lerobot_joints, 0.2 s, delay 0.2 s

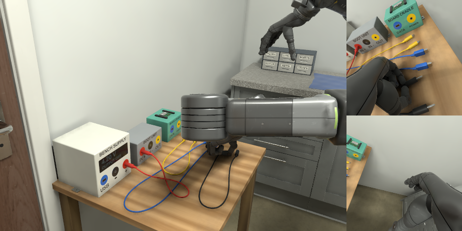R joints 127 29 -80 112 -94 98 -98, 433 -57 303, 0 0 -100, 100 0 0, 96, tips 15 -12 123, 21 106 124, 4 106 125, -13 107 122, -28 104 102. L joints 95 47 -107 129 40 -89 124, 447 186 -4, 8 -12 -99, -84 -55 0, 0, tips 18 -36 106, 19 -55 108, 6 -43 74, -10 -40 66, -22 -39 60. Torso joints 207. Base. Camera -91 867 501, 69 -61 -39, -66 -75 1
{"right_j1.pos": 127.1, "right_j2.pos": 29.3, "right_j3.pos": -80.4, "right_j4.pos": 112.0, "right_j5.pos": -93.7, "right_j6.pos": 98.1, "right_j7.pos": -98.2, "right_grip.pos": 100, "right_thumb_x.pos": 15.0, "right_thumb_y.pos": -12.0, "right_thumb_z.pos": 123.1, "right_index_x.pos": 21.1, "right_index_y.pos": 105.6, "right_index_z.pos": 124.2, "right_middle_x.pos": 4.0, "right_middle_y.pos": 106.3, "right_middle_z.pos": 125.3, "right_ring_x.pos": -12.5, "right_ring_y.pos": 106.7, "right_ring_z.pos": 121.6, "right_little_x.pos": -28.1, "right_little_y.pos": 104.4, "right_little_z.pos": 102.2, "left_j1.pos": 94.9, "left_j2.pos": 47.4, "left_j3.pos": -107.5, "left_j4.pos": 128.9, "left_j5.pos": 39.9, "left_j6.pos": -88.8, "left_j7.pos": 124.3, "left_grip.pos": 0, "left_thumb_x.pos": 17.7, "left_thumb_y.pos": -35.7, "left_thumb_z.pos": 106.5, "left_index_x.pos": 18.7, "left_index_y.pos": -54.9, "left_index_z.pos": 108.2, "left_middle_x.pos": 6.3, "left_middle_y.pos": -43.3, "left_middle_z.pos": 74.0, "left_ring_x.pos": -10.1, "left_ring_y.pos": -40.2, "left_ring_z.pos": 66.5, "left_little_x.pos": -21.7, "left_little_y.pos": -39.2, "left_little_z.pos": 59.7, "t1.pos": 206.7, "forward.pos": 0.0, "left.pos": 0.0, "turn_left.pos": 0.0}

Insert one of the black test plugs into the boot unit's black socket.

{"right_j1.pos": 127.1, "right_j2.pos": 29.3, "right_j3.pos": -80.3, "right_j4.pos": 112.0, "right_j5.pos": -93.6, "right_j6.pos": 98.1, "right_j7.pos": -98.1, "right_grip.pos": 100, "right_thumb_x.pos": 14.9, "right_thumb_y.pos": -12.0, "right_thumb_z.pos": 123.1, "right_index_x.pos": 21.1, "right_index_y.pos": 105.6, "right_index_z.pos": 124.3, "right_middle_x.pos": 3.9, "right_middle_y.pos": 106.3, "right_middle_z.pos": 125.3, "right_ring_x.pos": -12.6, "right_ring_y.pos": 106.7, "right_ring_z.pos": 121.6, "right_little_x.pos": -28.2, "right_little_y.pos": 104.3, "right_little_z.pos": 102.2, "left_j1.pos": 95.6, "left_j2.pos": 47.8, "left_j3.pos": -106.9, "left_j4.pos": 129.5, "left_j5.pos": 40.9, "left_j6.pos": -89.3, "left_j7.pos": 123.9, "left_grip.pos": 1, "left_thumb_x.pos": 20.8, "left_thumb_y.pos": -56.3, "left_thumb_z.pos": 92.1, "left_index_x.pos": 23.2, "left_index_y.pos": -35.1, "left_index_z.pos": 93.7, "left_middle_x.pos": 6.3, "left_middle_y.pos": -43.3, "left_middle_z.pos": 71.1, "left_ring_x.pos": -10.1, "left_ring_y.pos": -40.2, "left_ring_z.pos": 63.5, "left_little_x.pos": -20.7, "left_little_y.pos": -39.2, "left_little_z.pos": 56.7, "t1.pos": 206.7, "forward.pos": -0.1, "left.pos": 0.0, "turn_left.pos": 0.0}
